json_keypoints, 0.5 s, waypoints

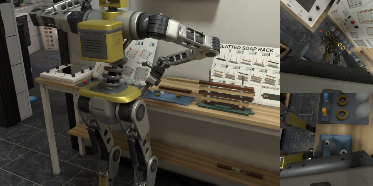R 273 -10 25, -15 54 -83, 97 26 0, 19. L 320 380 315, 0 0 -100, 48 -88 0, 110. Base. Camera -1189 -851 670, 80 47 -36, 50 -87 -4
{"right": {"points": [290.2, -75.2, 124.1, 254.0, -15.1, 24.8, 291.5, -5.1, 24.8]}, "left": {"points": [320.6, 380.1, 434.8, 351.2, 323.0, 314.6, 289.0, 437.2, 314.9]}, "base": [0.0, 0.0, 0.000]}

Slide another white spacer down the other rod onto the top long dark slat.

{"right": {"points": [290.9, -92.0, 154.6, 256.4, -31.6, 55.3, 290.6, -22.4, 55.3]}, "base": [-0.1, 0.0, 0.000]}
